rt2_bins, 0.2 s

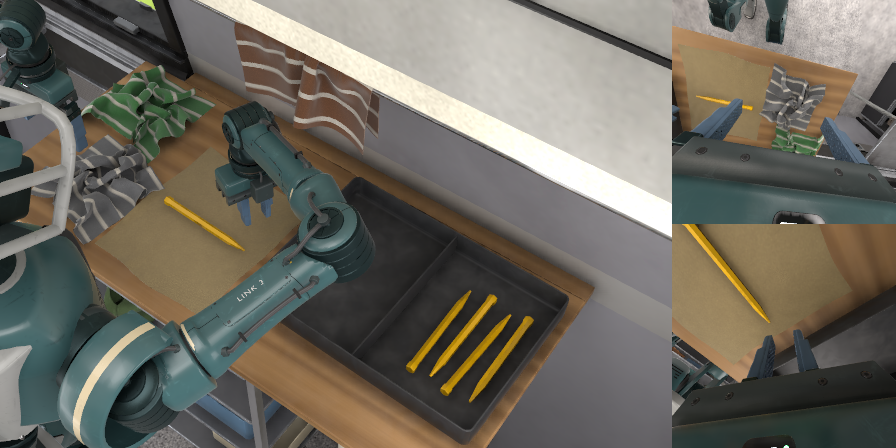R 462 -58 95, 0 0 -100, 92 -39 0, 27. L 316 230 244, 0 0 -100, 0 100 0, 110. Base. Camera -255 -763 1290, 51 38 -78, 60 -80 0

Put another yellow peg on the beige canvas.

0 133 98 128 129 128 106 192 128 128 128 128 128 128 0 128 128 128
